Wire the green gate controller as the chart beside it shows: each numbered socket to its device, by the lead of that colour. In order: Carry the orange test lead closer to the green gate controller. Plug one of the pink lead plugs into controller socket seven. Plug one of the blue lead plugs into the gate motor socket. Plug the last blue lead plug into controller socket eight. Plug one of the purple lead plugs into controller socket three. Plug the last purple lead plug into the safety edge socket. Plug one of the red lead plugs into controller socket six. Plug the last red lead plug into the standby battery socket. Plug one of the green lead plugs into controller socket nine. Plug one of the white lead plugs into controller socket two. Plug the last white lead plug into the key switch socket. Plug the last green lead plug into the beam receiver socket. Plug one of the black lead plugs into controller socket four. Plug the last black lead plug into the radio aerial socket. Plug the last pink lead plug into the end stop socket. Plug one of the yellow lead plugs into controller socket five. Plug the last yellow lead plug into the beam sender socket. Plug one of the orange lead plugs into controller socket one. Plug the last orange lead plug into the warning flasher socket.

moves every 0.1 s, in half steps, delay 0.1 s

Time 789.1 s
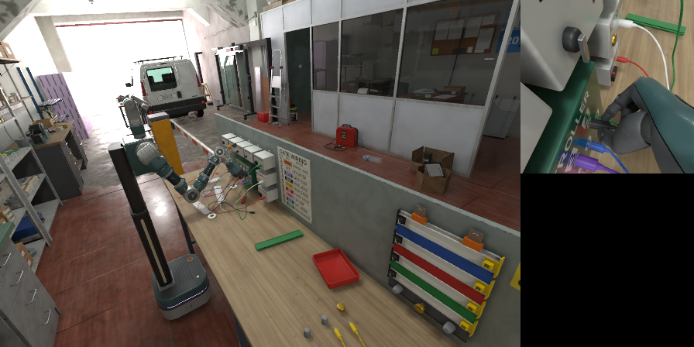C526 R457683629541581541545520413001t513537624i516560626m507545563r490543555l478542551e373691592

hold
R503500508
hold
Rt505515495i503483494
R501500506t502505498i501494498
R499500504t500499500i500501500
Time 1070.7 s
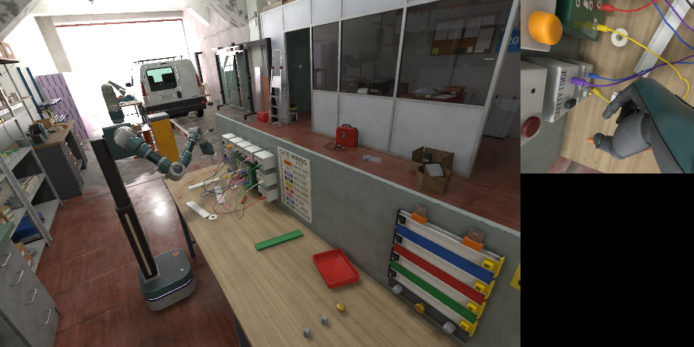C526 R396659693512553584532578446012t515527625i515566625m506543574r490540566l479539559e356654600

R466574535461506473500
R479580532461506473500e496502556
R493584530461506473500e496500558
R509588525463506476500e482508560
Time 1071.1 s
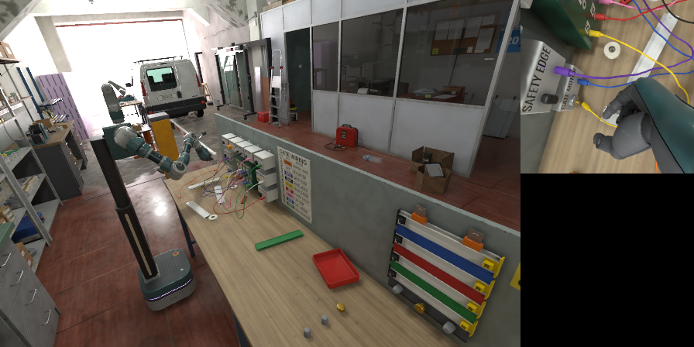C526 R390675699528570566543553427012t515527625i515566625m506543574r490540566l479539559e354656611

R520590523464504480500e471514564
R526590522466504482500
R530586519469504483500
R529574515473504485500
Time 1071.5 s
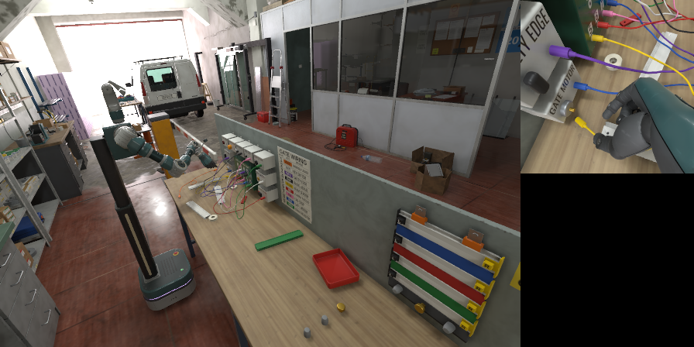C526 R394695704542579545546524415012t515527625i515566625m506543574r490540566l479539559e349657623

R524560512479502487500
R514544510486502490500
R509528504491502496500
R503512504
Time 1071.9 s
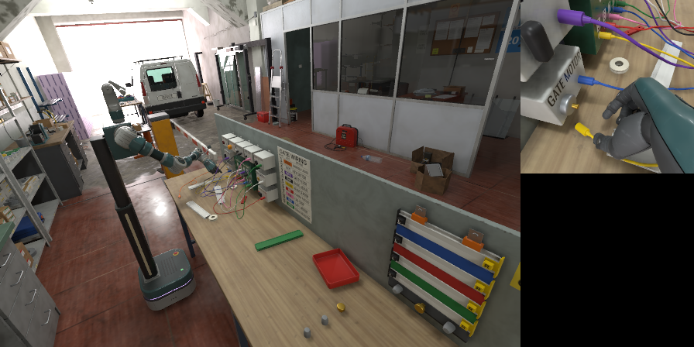C526 R400708706550580532546506411012t515527625i515566625m506543574r490540566l479539559e346656635

R500502500498500498500
hold
hold
R507510507497504507500
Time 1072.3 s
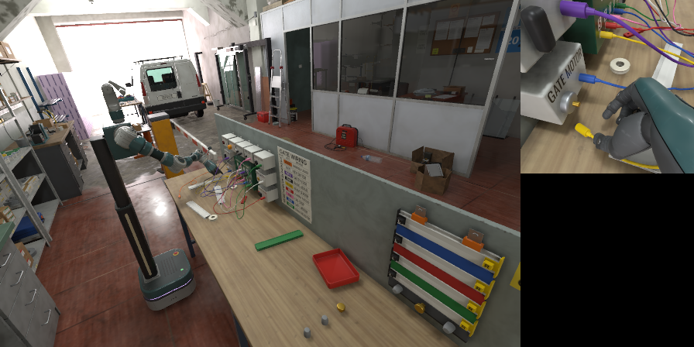C526 R401710706551581529546503411012t515527625i515566625m506543574r490540566l479539559e345656637

R519522515496506511500e503468550
R524530520494508513500e502454567
R526534518494508513500e492448581
R523532514496506511500e479452587
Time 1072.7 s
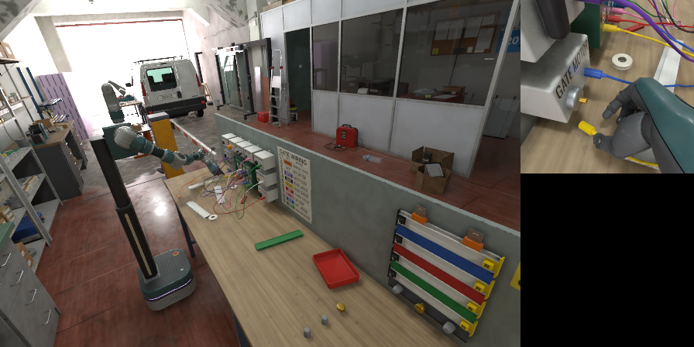C526 R405714708547584525542504409012t515527625i515566625m506543574r490540566l479539559e345651645

R516526509497504505500e465456579
R507522503e452458582
R502512498e460468558
R497502494
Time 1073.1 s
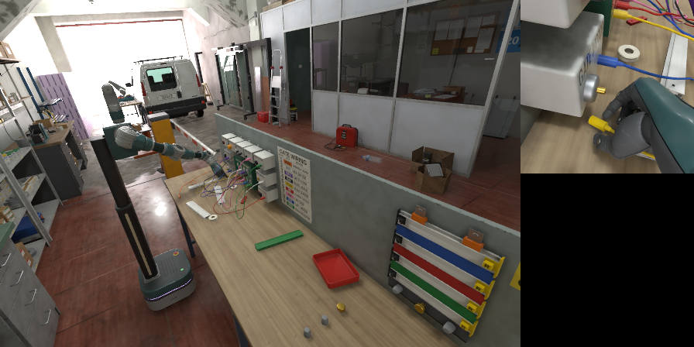C526 R409721711544587522539503408012t515527625i515566625m506543574r490540566l479539559e338642662

R497500492
hold
hold
hold
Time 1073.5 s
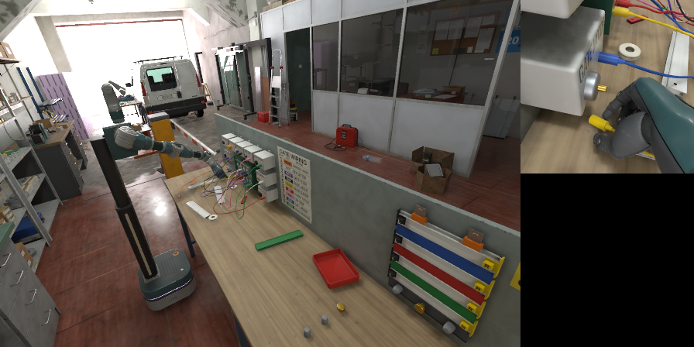C526 R409722711544587522539503408012t515527625i515566625m506543574r490540566l479539559e336640665

hold
Rt501503500i500499500
Rt500507500i500495500
hold
Rt500506500i500495500
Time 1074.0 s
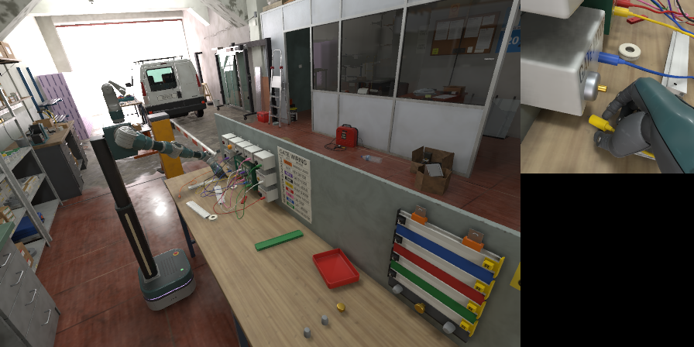C526 R409722711544587522539503408007t515531625i515563625m506543574r490540566l479539559e336640665

hold
Rt501505498i501495498m500500499
Rt501509497i502491497m500500497r500500498l500501498
Rt501512496i502489496r500500497
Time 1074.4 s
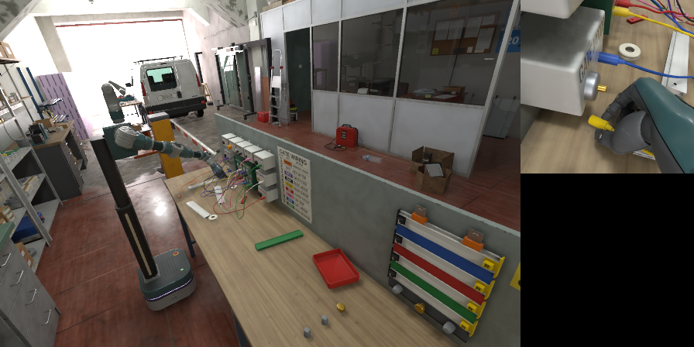C526 R409722711544587522539503408003t515534625i516561625m506544574r490540566l479539559e336640665

Rm500500497l501500497
Rm500500497r500500497l501500498
Rm500500497r500500497l501500498
Rm500500497l500500498
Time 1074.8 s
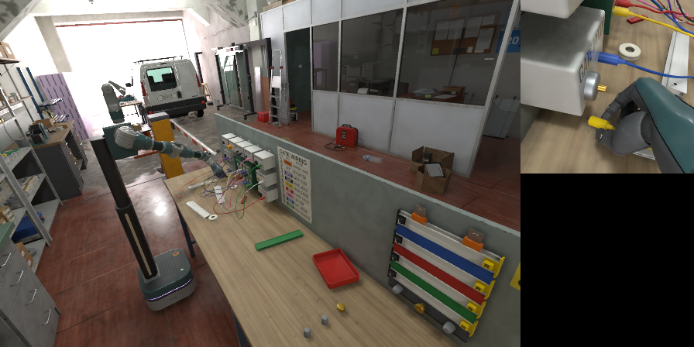C526 R409722711544587522539503408002t514535624i516560625m507544570r490540562l479539556e336640665

Rm500500497r500500497l500500498
hold
Rt502511497m500500497r500501497l500501498
Rt502507498i501494498m500500499r500500499l500500499
Rt500501500i500499500m500500501r500500501l500500501
Rt500499500i500501500
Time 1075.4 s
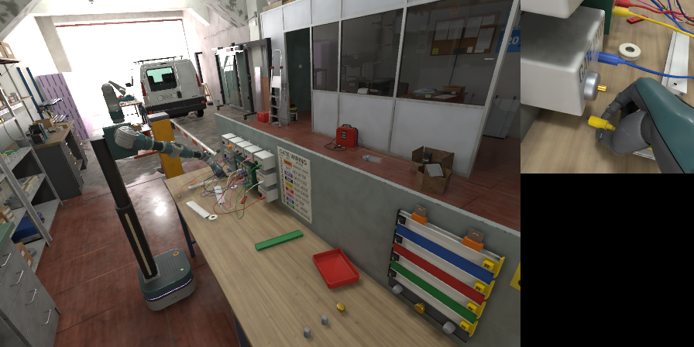C526 R409722711544587522539503408002t515535624i516561625m507544566r491541558l479540553e336640665

Rt500498500i500501500
Rt500498500i500502500
Rt500497500i500502500
Ri500503500
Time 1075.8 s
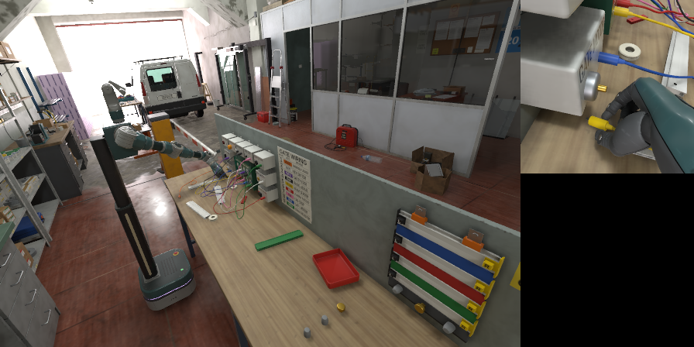C526 R409722711544587522539503408006t514532625i516563625m507544567r491541560l479540554e336640665

Rt500496500i499501500m500500502r500500502l500500502
Rm500500505l500499504
Ri499500500m500500505
R495496497500500502500m500499503r499500502
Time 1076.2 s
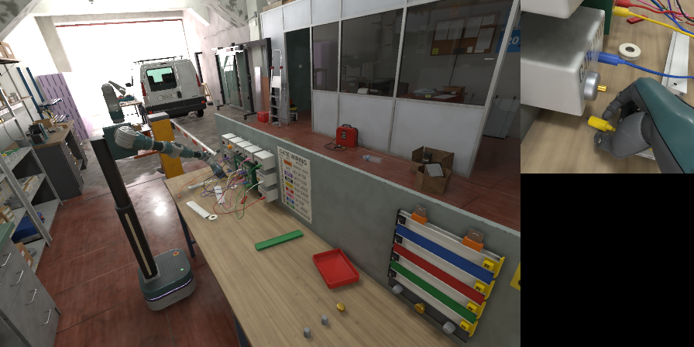C526 R409722711544587522539503408010t514528625i515565625m507544570r491540562l479539557e336640665

R495494495497500507500t501500500m499500502l500500502
R497492494497500507500m499500502r500500502e509498496
Rr500500502e507500495
Rm500500501r500500502
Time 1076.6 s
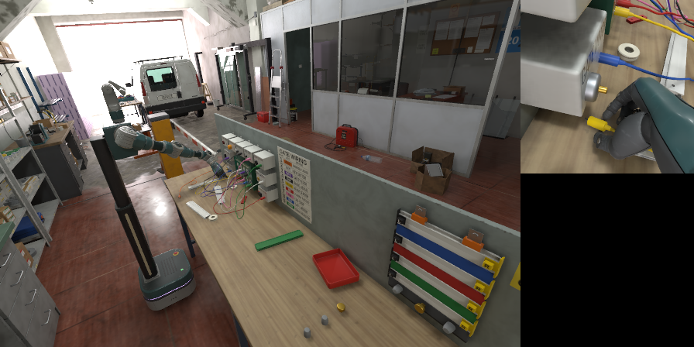C526 R409721711541589521539504408011t515528625i515565625m506543573r490540564l478539559e336639664

Rr500500502
R495496495t500502500i500498500
Rt500506500i501495500e500498500
hold
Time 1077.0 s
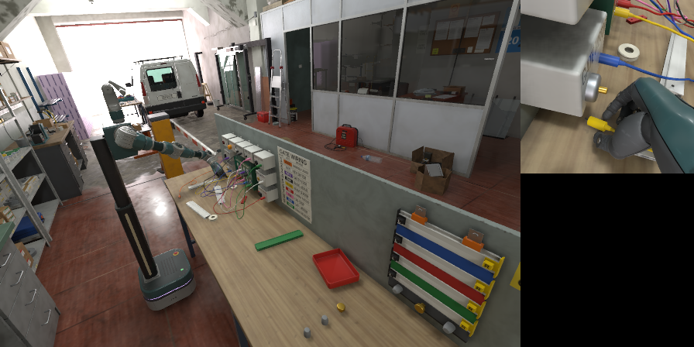C526 R409721710541589521539504408009t515529625i515564626m506543574r490540566l478539559e338640663

Rt500505500i501495500
Rt500505500i500495500
Rt500503499i500496499
Rt501507497i501492497m500500498r500500498l501501498
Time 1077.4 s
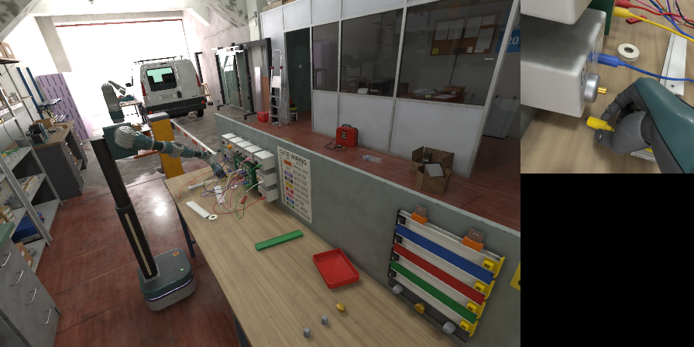C526 R408721710541589521539504408003t515534625i516560626m506543574r490540566l478539559e337639664

Rt501511496i502489496m500500497r500500497
Rm500500497l501501497
Rt501512496m500500497r500500497
Rm500500497r500500497l500500498
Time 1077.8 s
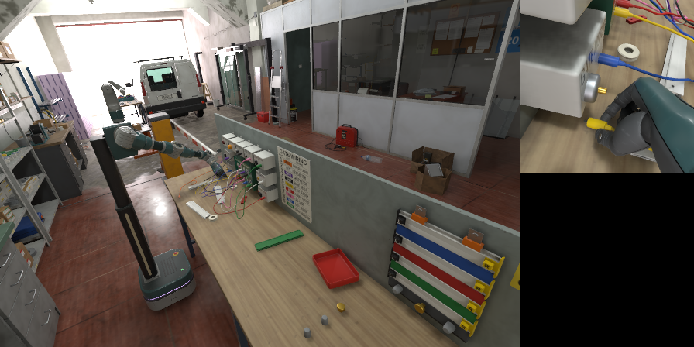C526 R409721710541589521539504408002t515534624i516559625m506543571r490540563l479540557e337639664

Rm500500497r500500497l500500498
hold
Rt502511497i501489496m500500497r500500497l500501498
hold
Rt501507498i501493498m500500499r500500499l500500499
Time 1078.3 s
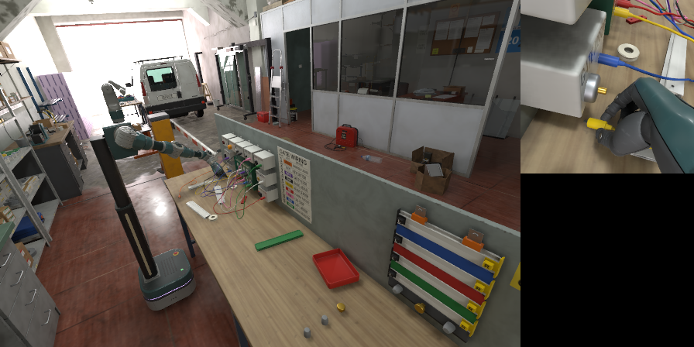C526 R409721710541589521539504408001t515535624i516559625m506544567r490540560l479540554e337639664

Rt500502500i501499500m500500501r500500501l500499501
Rt500499500i500501500m500500502
Ri500502500r500500501
Rt500498500i500502500
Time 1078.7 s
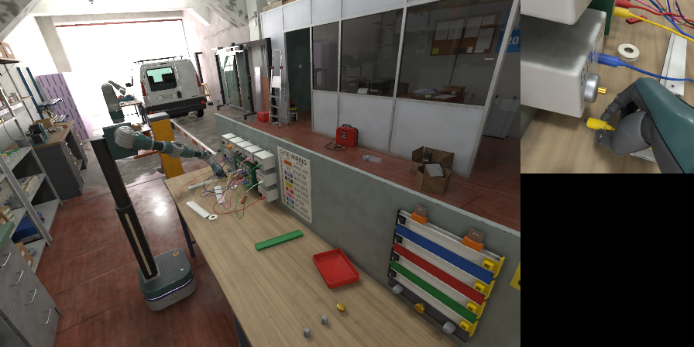C526 R409721710541589521539504408003t515533624i516560626m506544567r490540559l478540554e337639664

Rt500498500i500503500
Rt500497500
Ri499503500m500500502r500500502l501500502
Rm500499503l500500503
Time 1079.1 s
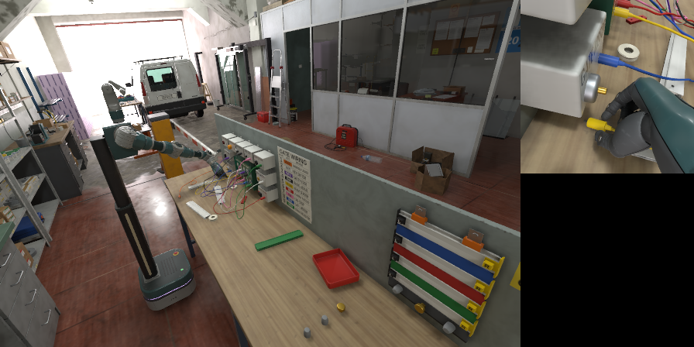C526 R409721710541589521539504408007t514531624i516563626m506544568r490540560l478540554e337639664

Ri499501500m500499504
Rt501499500r500500502l500500502
Rm500500502l500500502
Rm500501502r500500502
Rr500500502
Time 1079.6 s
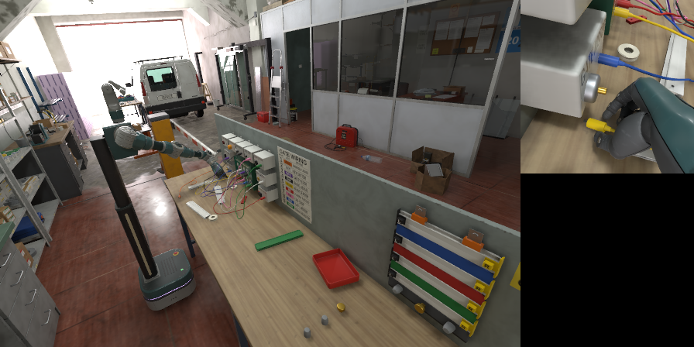C526 R409721710541589521539504408009t515529624i515565626m506543573r490540563l478540558e337639664

Rr500500502l501500501
Rr500500502
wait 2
Re502502500
Re510510488
R497496496e520522474
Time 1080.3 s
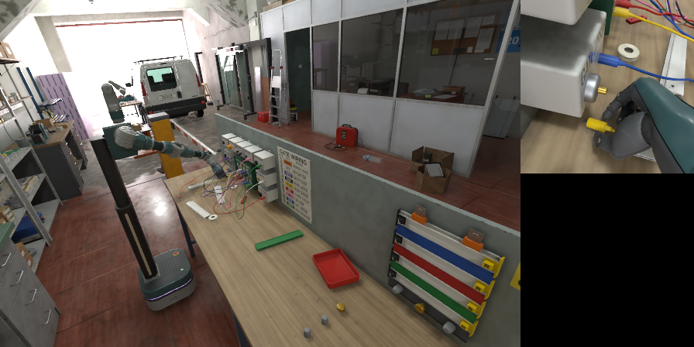C526 R408721711541589521539504408010t515529624i515565626m506544574r490540566l479540559e337640664

Re523530469
Re522530474
R496498499e517526481
Re510518490
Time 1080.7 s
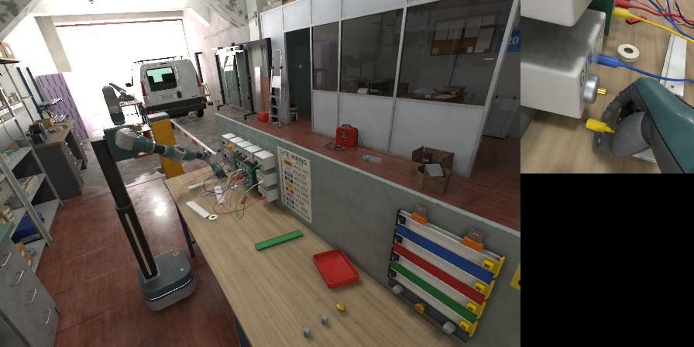C526 R409721710541589521539504408010t515529624i515565626m506544574r490540566l479540559e342645657

hold
hold
hold
hold
R500502498
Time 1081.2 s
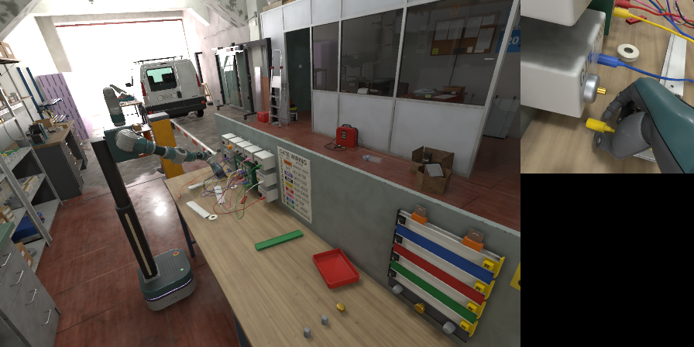C526 R408721710541589521539504408010t515529624i515565626m506544574r490540566l479540559e343648655

R502502500498500500500
hold
hold
hold
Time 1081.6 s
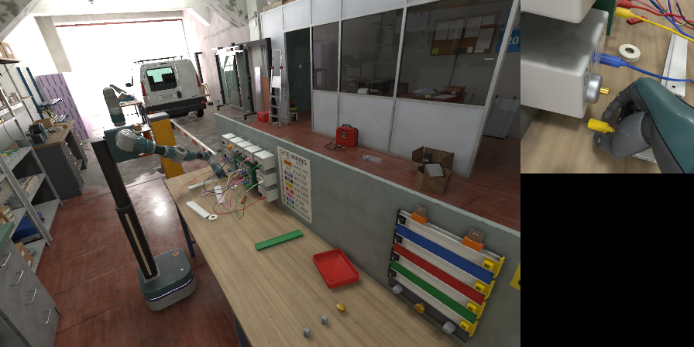C526 R409721711541589520539503408010t515529624i515565626m506544574r490540566l479540559e342647658

hold
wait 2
R497498496
hold
hold
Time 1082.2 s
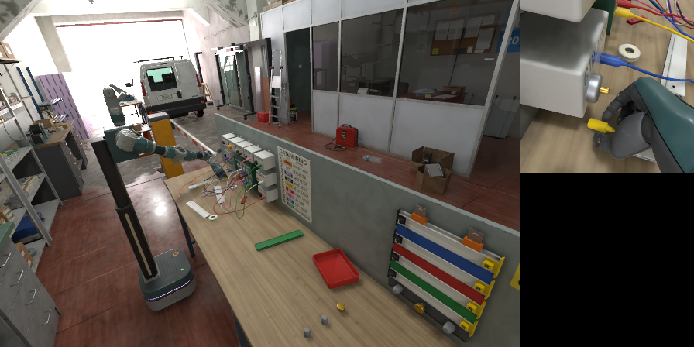C526 R409722710541589520539503408010t515529624i515565626m506544574r490540566l479540559e342647658

hold
Rt500505500i501494500
hold
Ri501494500
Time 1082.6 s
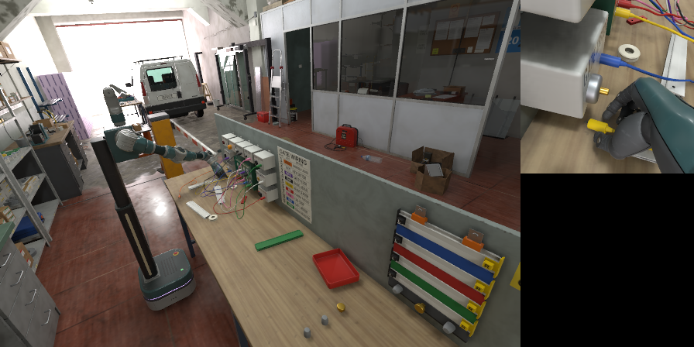C526 R409722710541589520539503408009t515530624i515564626m506544574r490540566l479540559e342647658

Ri501494500
Rt500503499i500495498
Rt501508498i501492497m500500498r500500498l500500498
Rt501513496i501490496m500500497r500500497
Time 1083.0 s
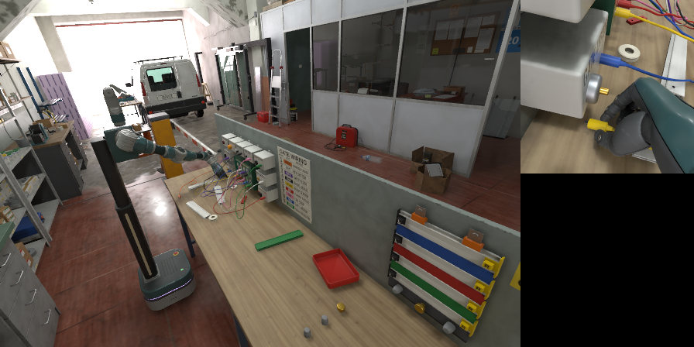C526 R409722710541589520539503408004t515532625i516558626m506544574r490540566l479540559e342647658

Rm500500497l501500497
Ri502489496m500500497r500500497
Rm500500497r500500497l501500498
Rm500500497l500500498
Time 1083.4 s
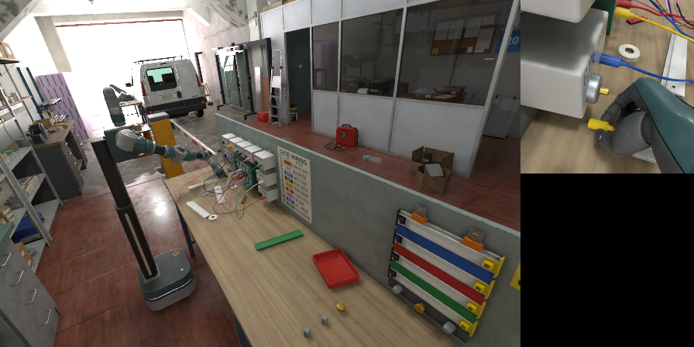C526 R409722710541589520539503408002t515533624i516558625m507544571r491540563l479540556e342647658

Rm500500497r499500497l500500498
R497498496
Rm500500497r500501497l500500498
hold
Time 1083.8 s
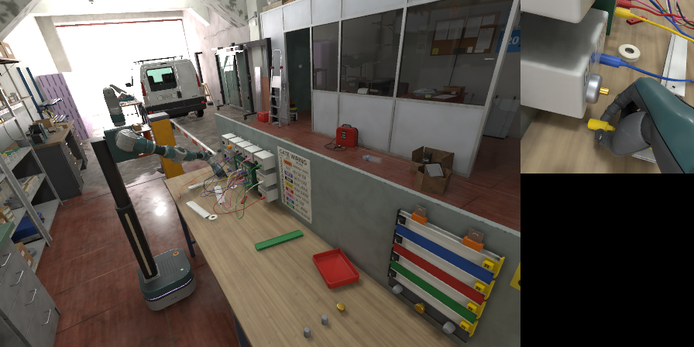C526 R409722710541589520539503408002t515533624i516558625m507544567r490540559l479540554e342647657

R493494497502500500500t502514496i502487496m500500497r500501498l500501498
R489488496t502515495i502487495m500501498r499501499e520508474
R482480491502498500500i502486495m500501498r499501499e531512456
R473468485504498497500r500502499l500501499
